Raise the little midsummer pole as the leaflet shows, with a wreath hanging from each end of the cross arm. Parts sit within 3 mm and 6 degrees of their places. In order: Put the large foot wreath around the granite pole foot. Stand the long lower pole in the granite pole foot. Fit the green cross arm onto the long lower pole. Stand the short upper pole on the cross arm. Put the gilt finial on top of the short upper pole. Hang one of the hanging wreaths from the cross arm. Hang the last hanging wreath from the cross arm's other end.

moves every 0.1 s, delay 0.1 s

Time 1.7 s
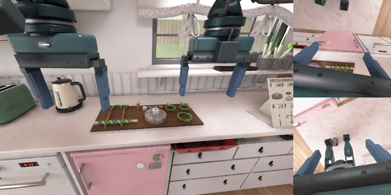C526 R536535320500600500600500494110e590494272 L460535304500600500400500505110e395496272 E503526

L500500500
hold
hold
B501500500
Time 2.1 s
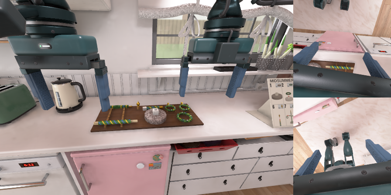C526 R536535320500600500600500494110e591494272 L460535304500600500400500505110e395496272 E503526

B509499503
R500500500 B521497506
B535496510
B547494513
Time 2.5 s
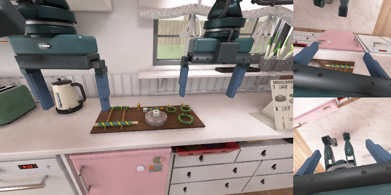C526 R536535320500600500600500494110e591494271 L460535304500600501400500505110e395496271 E503526

B556493517
B562493518
B565493519
B564493518
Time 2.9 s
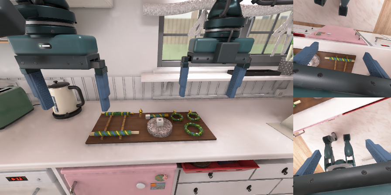C526 R536535320500600500600500494110e590494268 L460535304500600500400500505110e394496269 E503526

B559493518
B552494515
B543495513
B531496509
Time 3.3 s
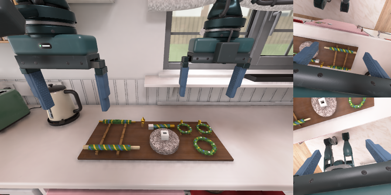C526 R536535320500600499600500494110e590494269 L460535304500600500400500505110e395496270 E503526

B517498505
hold
hold
hold
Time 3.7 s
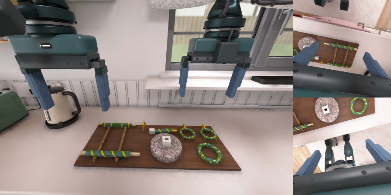C526 R536535320500600499600500494110e591494272 L460535304500600500400500505110e395496272 E503526

hold
hold
hold
hold
E498504
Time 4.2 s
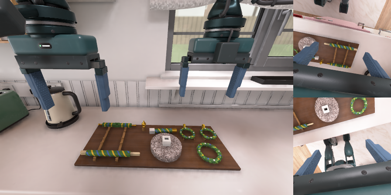C526 R536535320500600500600500494110e591494272 L460535304500600500400500505110e395496272 E503526

E492513
E487522
E488520
hold
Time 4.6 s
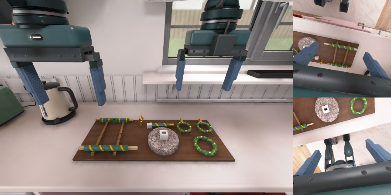C529 R533534322500600500600500497110e589493275 L458534303500600500400500502110e394495269 E501529

hold
hold
hold
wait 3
B499500491
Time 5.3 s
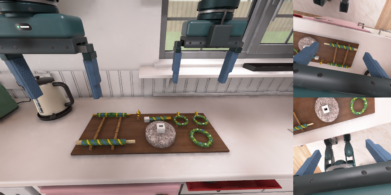C531 R531534322500600500600500499110e588492277 L456533302500600500400500500110e393494267 E500531

B499500475
B500500458
B501500450
B500500455
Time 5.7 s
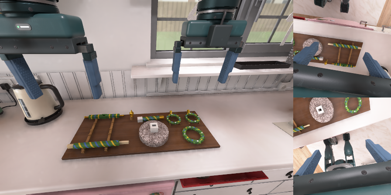C531 R531533322500600500600500499110e587492279 L456533302500600500400500500110e392494265 E500531

B500500471
hold
hold
hold
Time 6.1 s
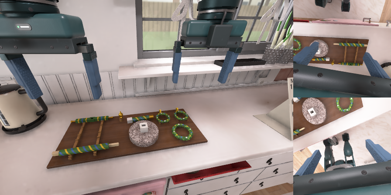C531 R531533322500600500600500499110e588492277 L456533302500600500400500500110e393494267 E500531

hold
hold
R502513507
R505527515500501500500
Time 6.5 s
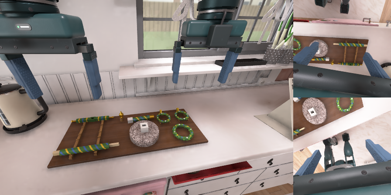C531 R531534322500600500600500499110e588492277 L456533302500600500400500500110e393494267 E500531

R508541523
R509549527500502500500e505517516
R509554528500502500500e503518517
R510555528501502500500e502520517
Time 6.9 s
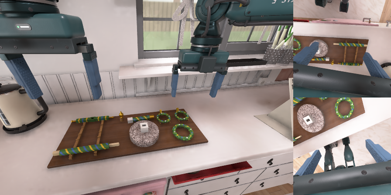C531 R534552332501600499600499497110e590498282 L456533302500600500400500500110e393494267 E500531

R510555528501502501500e501522518
R509555528501503501500
R509555527
R508555525500502500500
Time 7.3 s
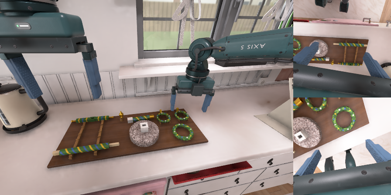C531 R538575344500600500600500494110e590507290 L456533302500600500400500500110e393494267 E500531

R507555523500502500500e494525519
R506552520501502500500e496527517
R504541514e500528513
R502529508
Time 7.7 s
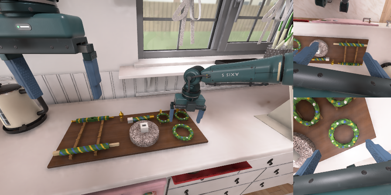C531 R542597352500600499600500491110e589518298 L457533302500600500400500500110e393494267 E500531

R501515504
hold
hold
hold
hold
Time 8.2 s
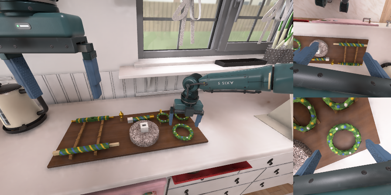C531 R542603354500600500600500491110e589524301 L456533302500600500400500500110e393494267 E500531

R502507500
R505516500
R505522500
R502523500
R499520500500500501500
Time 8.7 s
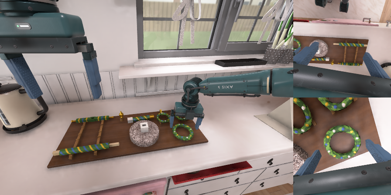C531 R543608354500600500600500491110e589527301 L456533302500600500400500500110e393494267 E500531

R499515500
R500508500
hold
hold
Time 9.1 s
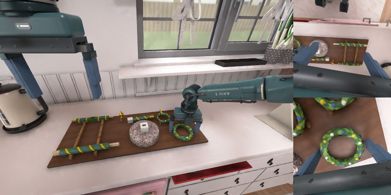C531 R543615354499600500600501491110e589530302 L456533302500600500400500500110e393494267 E500531

hold
R500499500500500500460
R500500500500500500460
R500500500500500500460
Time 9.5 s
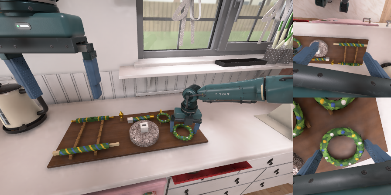C531 R543615354499600500600501491101e589530302 L456533302500600500400500500110e393494267 E500531

R500500500500500500490
R499493500500500500490
R497481500500500500490
R487470500
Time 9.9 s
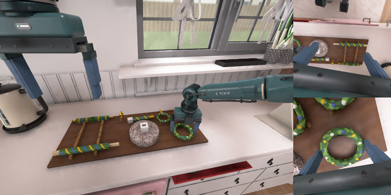C531 R543613354500600500600500491100e589530302 L456533302500600500400500500110e393494267 E500531

R471465499e482480503
R457467498
R448471498500500499500
R445479497
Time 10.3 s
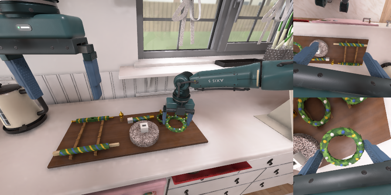C531 R530600353500600500600500491100e583523303 L457533302500600500400500500110e393494267 E500531

R442484497
R442491497e455498509
R443497497e453501507
R453504498
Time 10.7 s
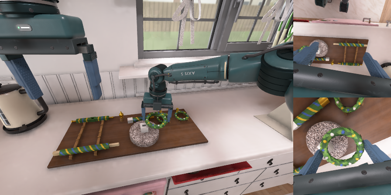C531 R506594353501600500600499491100e565521307 L456533302500600500400500500110e393494267 E500531

R468511499
R484511500
R494506500
hold
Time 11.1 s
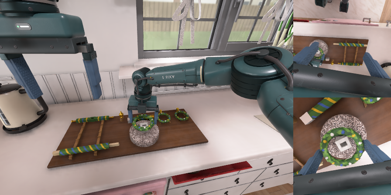C531 R494597352500600500600500491100e553524309 L456533302500600500400500500110e393494267 E500531

hold
hold
R503505501
R505509501499500500500
R505513501
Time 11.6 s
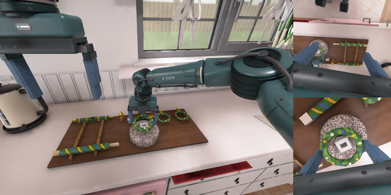C531 R495598352500600500600500491100e553524310 L457533302500600500400500500110e393494267 E500531

R502515501
R500516500
R500514500
R500510500
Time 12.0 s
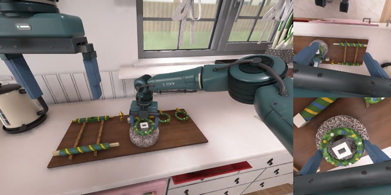C531 R496604353500600499600500491100e553528311 L456533302500600500400500500110e393494267 E500531

R500508500
hold
hold
R500501500500500500500
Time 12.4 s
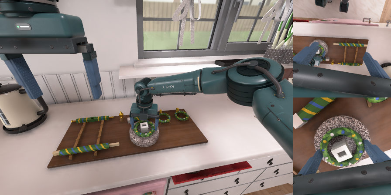C531 R496607353500600500600500491100e553529311 L456533302500600500400500500110e393494267 E500531

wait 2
R500501500499500500510 L493511504498492500460
L485523509497482499460
R500501500 L480535514496471500460
R500498500 L479541516496464501460e488511500
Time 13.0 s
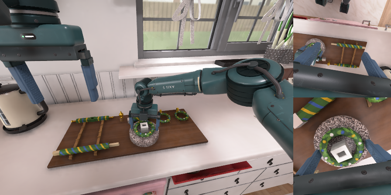C531 R496607353500600499600500491110e553529311 L454538304500600498401500488097e391496267 E500531

R500488500 L481545517497460503460e490514505
R501477500500502500500 L483545518499459504461e492515510
R503474502500515502500 L485546519500459506500e497514514
R506476504498530504500 L487546519501459508500e502512518
